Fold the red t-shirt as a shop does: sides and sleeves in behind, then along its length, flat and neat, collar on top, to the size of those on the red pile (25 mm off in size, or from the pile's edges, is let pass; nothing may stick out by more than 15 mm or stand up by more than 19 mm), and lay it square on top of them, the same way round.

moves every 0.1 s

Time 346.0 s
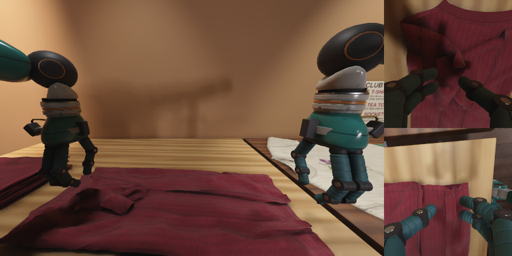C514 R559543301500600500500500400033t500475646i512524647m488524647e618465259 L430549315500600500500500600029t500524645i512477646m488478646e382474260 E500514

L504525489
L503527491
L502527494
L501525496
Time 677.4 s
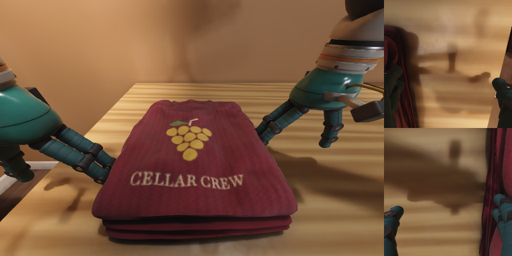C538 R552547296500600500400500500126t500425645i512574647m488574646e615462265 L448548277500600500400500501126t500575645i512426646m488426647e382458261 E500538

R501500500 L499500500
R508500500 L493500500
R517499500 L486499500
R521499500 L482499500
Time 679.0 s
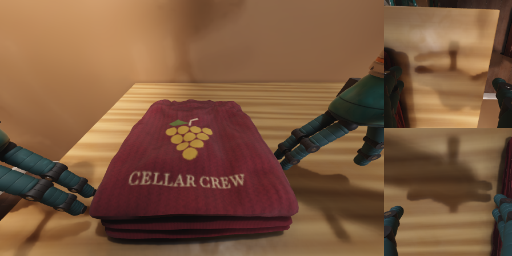C538 R559547284500600500400500500126t500425645i512574647m488574646e622459256 L442547267500600500400500501126t500575645i512426646m488426647e374463252 E500538

R490501501 L508501500e500528499
R490500500 L508500500e501528498
R491500500 L509500500e502528498
R491500500 L509500500e504527499
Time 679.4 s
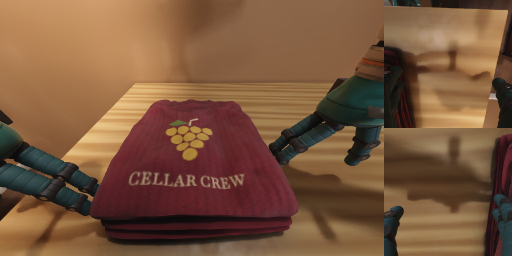C538 R555547285500600500400500500126t500425645i512574647m488574646e619460259 L446547267500600500400500501126t500575645i512426646m488426647e374475251 E500538

R491501500 L507501500e504525499
L504501501e502515499
R498500500
hold
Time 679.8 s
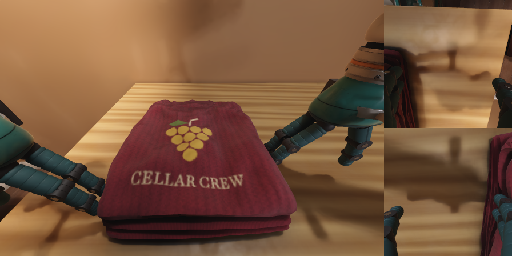C538 R552547285500600500400500500126t500425645i512574647m488574646e618461261 L448548267500600500400500501126t500575645i512426646m488426647e375482251 E500538

R501501500 L499500499
R508500500 L493499500
R516499500 L486499500
R520498499 L482499500
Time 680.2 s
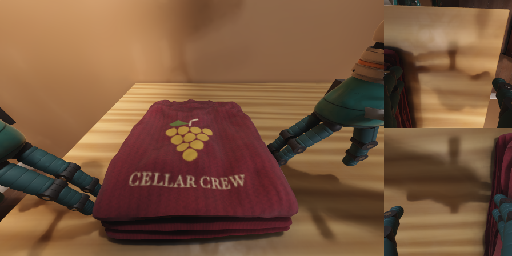C538 R556547285500600500400500500126t500425645i512574647m488574646e620460259 L445547267500600500400500501126t500575645i512426646m488426647e373480248 E500538

R519499499 L483499500
R512499500 L490499500
hold
R500500500500500499500
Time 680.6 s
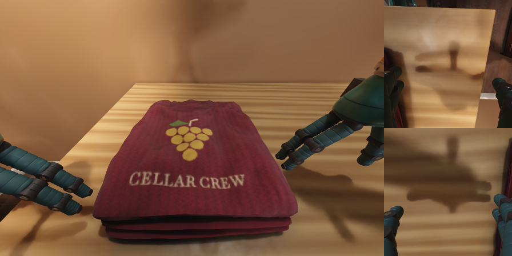C538 R561547284499600500400499500126t500425645i512574647m488574646e623459255 L440547267500600500400500501126t500575645i512426646m488426647e370477244 E500538

hold
L500500500
R500500502 L500500501
R500500512 L500500508
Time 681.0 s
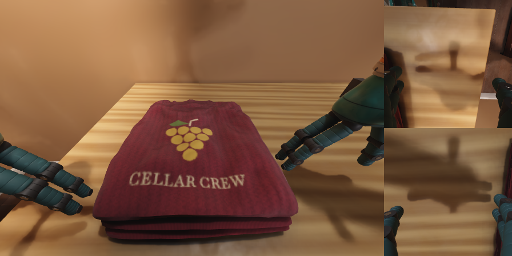C538 R561547285500600500400500500126t500425645i512574647m488574646e623459255 L440547267500600500400500501126t500575645i512426646m488426647e370477244 E500538

R500500523 L500501516
R500501527 L501501519
R500501528 L501501520
R500501527 L501500519
